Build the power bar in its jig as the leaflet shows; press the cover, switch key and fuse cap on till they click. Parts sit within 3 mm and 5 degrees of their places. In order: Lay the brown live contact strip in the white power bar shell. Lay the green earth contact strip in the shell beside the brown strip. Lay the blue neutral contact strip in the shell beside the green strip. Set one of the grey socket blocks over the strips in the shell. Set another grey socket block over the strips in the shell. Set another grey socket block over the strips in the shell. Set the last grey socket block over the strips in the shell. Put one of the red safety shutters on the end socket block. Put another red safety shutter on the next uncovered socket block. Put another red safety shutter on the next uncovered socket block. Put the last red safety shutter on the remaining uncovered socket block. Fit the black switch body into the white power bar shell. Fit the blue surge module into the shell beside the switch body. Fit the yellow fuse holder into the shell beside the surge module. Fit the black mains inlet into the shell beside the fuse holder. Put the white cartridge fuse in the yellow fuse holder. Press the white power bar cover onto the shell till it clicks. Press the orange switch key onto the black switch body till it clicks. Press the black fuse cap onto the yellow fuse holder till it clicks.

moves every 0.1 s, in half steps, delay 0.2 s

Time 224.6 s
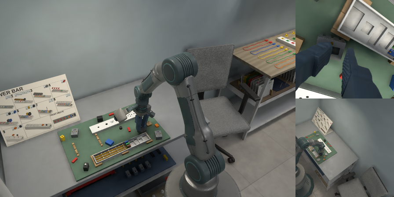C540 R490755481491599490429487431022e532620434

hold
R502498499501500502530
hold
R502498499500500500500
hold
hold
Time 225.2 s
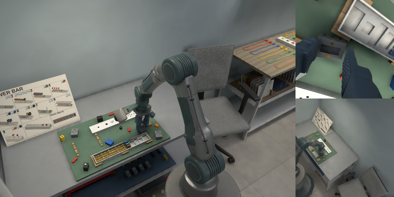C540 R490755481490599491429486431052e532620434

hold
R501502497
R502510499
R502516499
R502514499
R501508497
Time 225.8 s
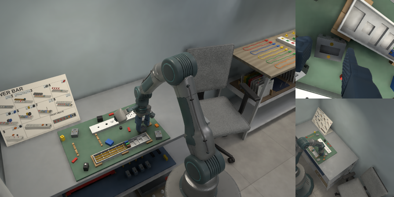C540 R490756481491599490429487431052e531620435

hold
R500500500
R500498500
hold
R501498497500500500486
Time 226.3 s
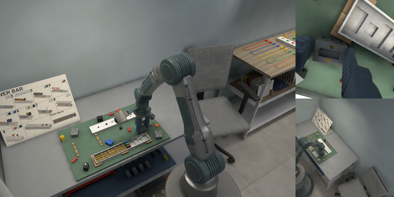C540 R490758481491599490429487431052e530621436

hold
R502498499
hold
R501480497
R497448495500496500500
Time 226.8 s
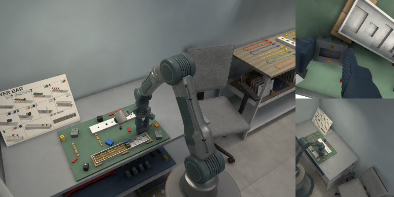C540 R490759481491599490429487431047e530621436

R483428478501484502500
R460432452500468500500
R439454433499452498500
R428478423499444498500
R426494420498442501500
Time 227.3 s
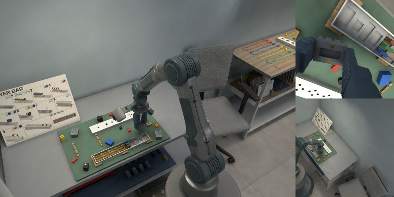C540 R486747476491599490438487423047e533616428

R425498415497440502500
R425498415497440502500
R426498417498440501500
R426498420498440501500
R427498419498440501500
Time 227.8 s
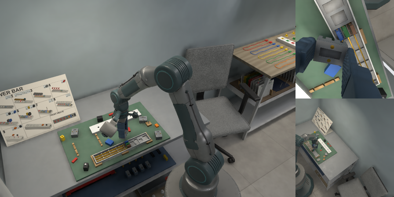C540 R467744455499599486486486402047e523617420

R429504420498442501500
R432510425498446501500
R448524441498458501500
R469538465498474501500
R488538486498488501500
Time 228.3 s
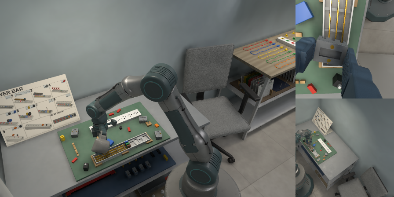C540 R447745434506599487539486409047e511621412

R498518497
hold
R504496499
hold
R502498499
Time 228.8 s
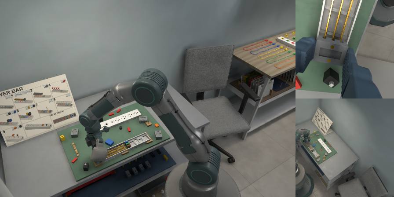C540 R443752429508599488550485415047e505625412

hold
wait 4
R504496502
hold
hold
hold
